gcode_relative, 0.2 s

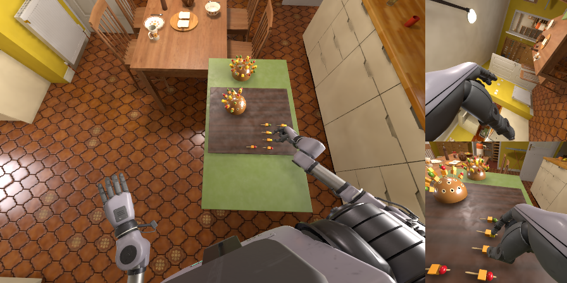R 346 -456 72, 22 41 -89, 79 -60 -8, 14, tips 14 26 124, 22 67 125, 5 43 74, -11 40 66, -27 38 59. L 331 315 261, 68 42 -61, -73 29 -62, 96, tips 15 12 123, 26 -105 124, 5 -106 125, -16 -106 122, -40 -102 103. Base. Camera 209 -18 840, 29 -11 -95, -35 -94 0

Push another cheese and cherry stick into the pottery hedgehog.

T1 G91 G1 X-12.3 Y4.2 Z-4.8 A2.2 B0.2 C-1.5 S14.3
